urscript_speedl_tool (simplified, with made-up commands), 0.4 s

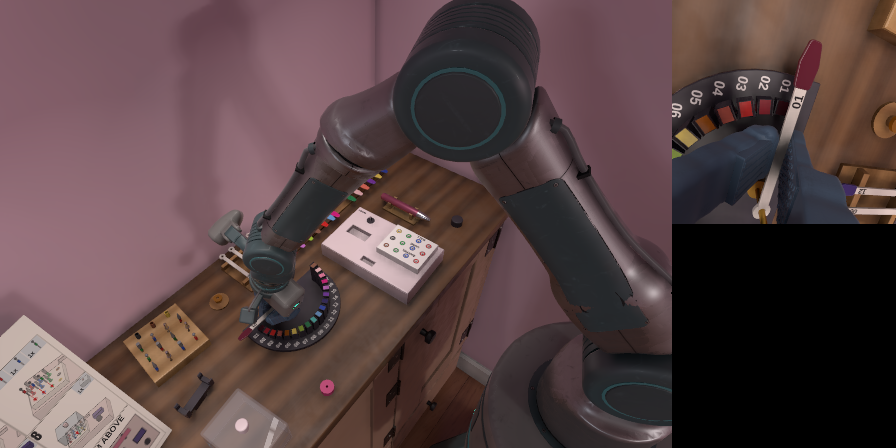R -171 729 467, -20 97 16, -73 -26 63, 7. Camera 768, -4 73 69, 100 6 0

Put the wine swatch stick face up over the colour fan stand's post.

speedl(in_tool([-0.001, -0.008, 0.030, 0.08, 0.00, 0.00]), a=5)
rq_move(242)
